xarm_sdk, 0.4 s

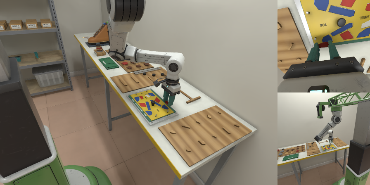R 573 -55 919, 0 0 -100, 9 100 0, 33. Base. Camera 20 -512 1450, 50 66 -57, 82 -57 5
arm.set_servo_cartesian([573.2, -55.1, 919.1, -180.0, 0.2, 174.8])
arm.set_gripper_position(295)
base.move(0.0, 0.0, 0.0)

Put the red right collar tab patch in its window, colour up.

arm.set_servo_cartesian([562.3, 53.6, 917.5, -180.2, 0.1, 179.9])
arm.set_gripper_position(232)
